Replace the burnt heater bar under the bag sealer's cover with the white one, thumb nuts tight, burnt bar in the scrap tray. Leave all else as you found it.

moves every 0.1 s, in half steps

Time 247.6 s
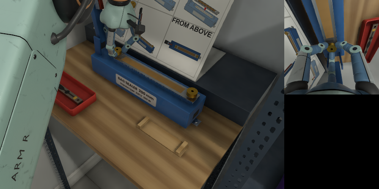C544 R486604407494600506400494493022t500481646i517509647m484510646e474522320

R500500500492604507500i485492492m513491493
R500500500492604507500
R500500500494604505500
R500500500494604505500
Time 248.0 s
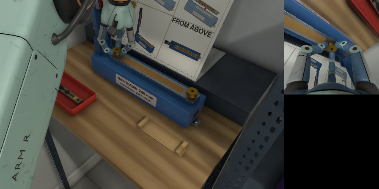C544 R486605407494600506425492565022t500481646i517509647m484510646e474522320

R500498500494604505500
R500500500492602507500
R500500500492602507500
R500500500494604505500
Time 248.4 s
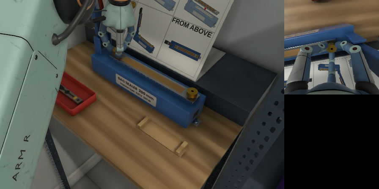C544 R486605407493600505493494600022t500481646i517509647m485510646e474523320

R499500498494602505500
R499498498495588504500t500511495i484493492m511491494
R500498500495568504500t500508497i488495495m509493496
R500498500498538504500t500503499i496498498m503498499
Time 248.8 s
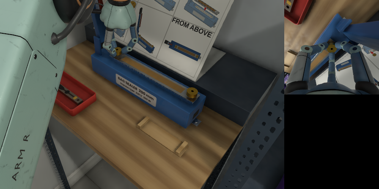C544 R486605407494600505555499584022t500481646i517509647m484510646e474523320

R500500500501514502500t500499500i501500500m499501500
Rt500497500i503501500m497502500
Rt500496500i503502500m496502500
hold
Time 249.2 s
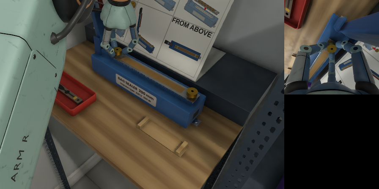C544 R486604407493600506560499580028t500478647i520510647m482512646e474522320

R500500500
Ri501501499
Rm499500500
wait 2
R500500500502472499500m499500500
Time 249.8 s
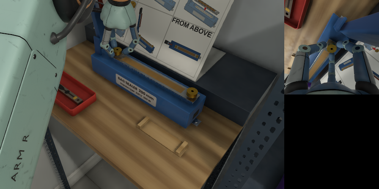C544 R486604407493600506558499582032t500476647i521512646m480512646e474522320

R500500500503442497500
R500500500505420496500
R500500500506406495500
R500500500506398495500
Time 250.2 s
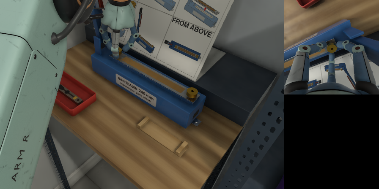C544 R486604407493600506498494600032t500476647i521512646m479512646e474522320

R498500501506398495500
R498500501506396495500
R500500500506398495500
R500500500506398495500
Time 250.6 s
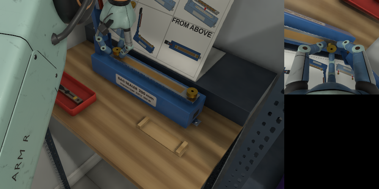C544 R486604407493600505429492570032t500476647i521512646m479512646e474523320

R500500500507396496500
R500500500507398496500
R500500500508398493500
R500500500508398493500
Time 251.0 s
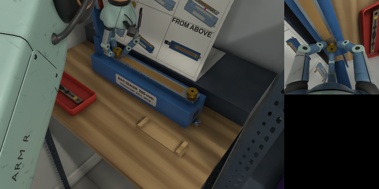C544 R486604407494600506400494499031t500476647i521512646m480511646e474522320

R500500500506396495500
R500500500506398495500
R500500500506400495500
R500500500506414495500
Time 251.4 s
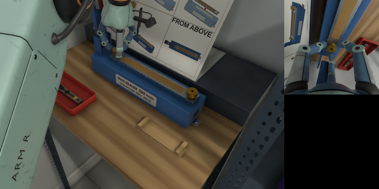C544 R486604407494600505428499431032t500476647i521512646m479512646e474522320

R500500500505432496500t500505500i495498500m504498500
R500500500502462499500i491495500m508495500
Rt500505500i494497500m505497500
R500500500500498500500t500501500i496498500m501499500
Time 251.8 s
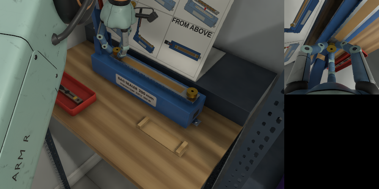C544 R486604407493600505447501416024t500480647i517510647m482510647e474523320

Rt500505498i496497497m504498497
Rt500509496i491494495m510494495
R500500500500506500500t500512494i486492492m515492492
R500500500498528501500i487492493m514492493
R500500500497554503500t500511495
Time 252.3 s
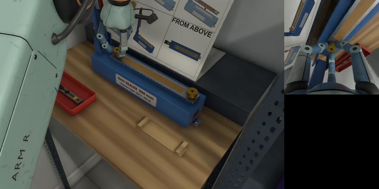C544 R486605407493600505435500424022t500481646i517509646m484510646e474523320

R500500500495578504500
R500500500494594505500
R500500500494602505500
R500500500494602505500
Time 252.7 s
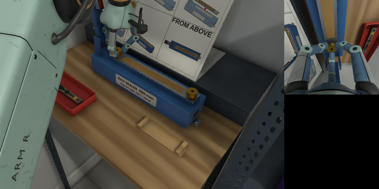C544 R486605407493600506401494484022t500481646i517509646m484510646e474522320

R500500500494602505500
R500500500492604507500i486494493m512491494
R500500500492604507500
R500500500492604507500
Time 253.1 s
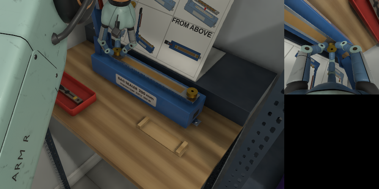C544 R486605407493600506419491558022t500482646i517509646m484510646e474522320

R500500500493602504500
R500500500493602504500
R500500500494604505500
R500500500495604507500
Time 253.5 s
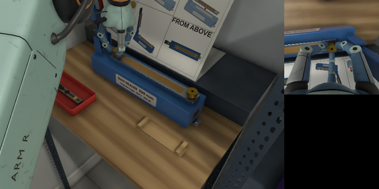C544 R486605407494600506484493598022t500481646i517509647m484510646e474522320

R500500500494602505500
R500500500492600507500t500510496i485493492m511490493
R500500500494588505500
R500500500495568504500t500507497i488495494m508493495
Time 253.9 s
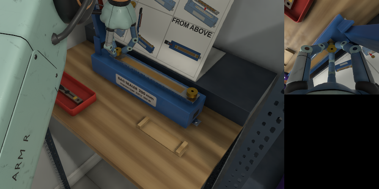C544 R486605407494600505550499586022t500481646i517509647m484510645e474523320

R500498500500538503500t500503499i496498498m503498499
Rt500499500i501501500m499501501
R500500500500502500500t500497500i503502500m497502501
Rt500497499i503502500m497502500
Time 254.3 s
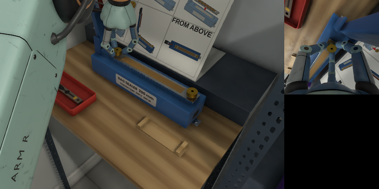C544 R486605407494600506560499580027t500479647i519511647m482511646e474522320

hold
Rt500499500i502501500m498501500
Rt500499501i501501500
hold
Rm499500501
Rt500499500
hold
Rm499500500
R500500500500496500500
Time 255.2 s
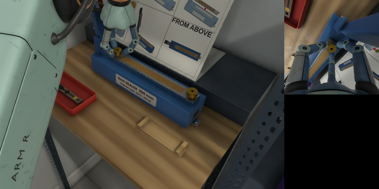C544 R486605407494600506559499581032t500476647i521512647m479512647e474522320

R500500500502474499500
R500500500503446497500
R498500501505422496500
R498500501506406495500
